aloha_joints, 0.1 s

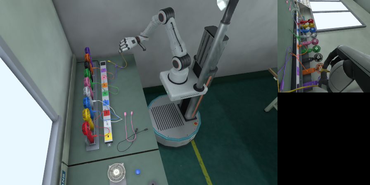R joints 71 35 110 -60 -106 25, 496 -398 175, 86 -13 -49, 41 75 52, 0, tips 24 55 153, 27 82 157, 9 64 89, -14 61 79, -32 60 72. Torso joints 479. Base. Camera 633 906 1137, -15 -62 -77, -97 25 -1
[1.237, 0.603, 1.912, -1.048, -1.844, 0.434, 0.00, 0.024, 0.055, 0.153, 0.027, 0.082, 0.157, 0.009, 0.064, 0.089, -0.014, 0.061, 0.079, -0.032, 0.060, 0.072, 0.479, 0.000, 0.000, 0.000]

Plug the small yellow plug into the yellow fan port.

[1.279, 0.625, 1.941, -0.878, -1.950, 0.459, 0.00, 0.026, 0.068, 0.148, 0.029, 0.068, 0.149, 0.009, 0.064, 0.089, -0.014, 0.061, 0.079, -0.031, 0.059, 0.072, 0.479, 0.000, 0.000, 0.000]
